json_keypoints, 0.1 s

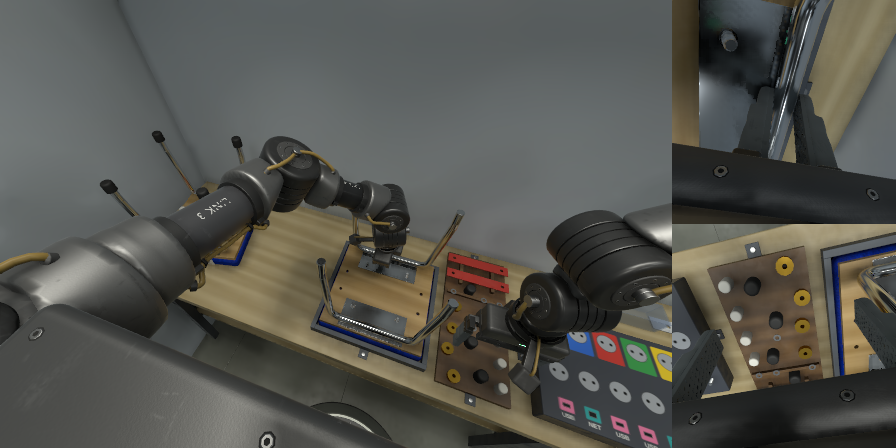R 351 -200 228, 0 0 -100, 0 100 0, 110. L 607 34 70, 35 -1 -94, 94 -1 35, 18. Base. Camera 124 25 753, 61 21 -76, 32 -95 0
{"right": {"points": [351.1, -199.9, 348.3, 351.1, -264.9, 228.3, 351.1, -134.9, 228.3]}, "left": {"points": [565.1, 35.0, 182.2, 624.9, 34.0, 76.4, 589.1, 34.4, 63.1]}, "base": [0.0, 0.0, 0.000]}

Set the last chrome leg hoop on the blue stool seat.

{"right": {"points": [351.0, -200.0, 348.3, 351.0, -265.0, 228.3, 351.0, -135.0, 228.3]}, "left": {"points": [565.3, 35.0, 182.0, 630.2, 33.9, 78.2, 584.0, 34.4, 61.0]}, "base": [0.0, 0.0, -0.001]}
